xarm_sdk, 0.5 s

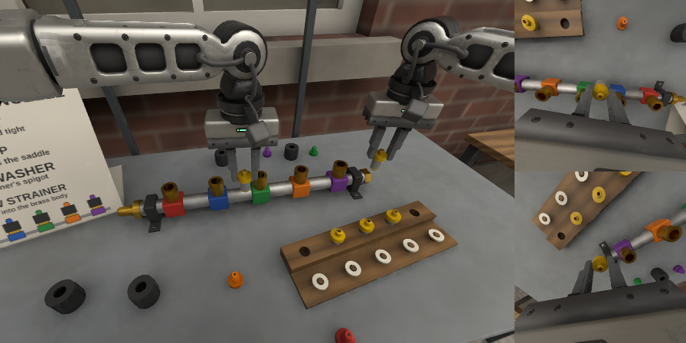R 492 -298 968, 0 0 -100, 21 98 0, 27. L 447 -7 969, 0 0 -100, 0 100 0, 27. Base. Camera 124 -7 1249, 76 -6 -65, -8 -100 0
right.set_servo_cartesian([492.4, -297.8, 968.1, 180.0, 0.1, 167.9])
right.set_gripper_position(205)
left.set_servo_cartesian([447.1, -7.5, 969.5, -179.8, -0.1, 180.0])
left.set_gripper_position(206)
base.move(0.0, 0.0, 0.0)

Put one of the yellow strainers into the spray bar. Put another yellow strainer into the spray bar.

right.set_servo_cartesian([532.1, -247.2, 992.9, 180.0, 0.5, 168.0])
right.set_gripper_position(178)
left.set_servo_cartesian([500.0, 50.9, 992.8, -180.0, 0.0, 180.1])
left.set_gripper_position(179)
base.move(-0.1, 0.0, 0.0)
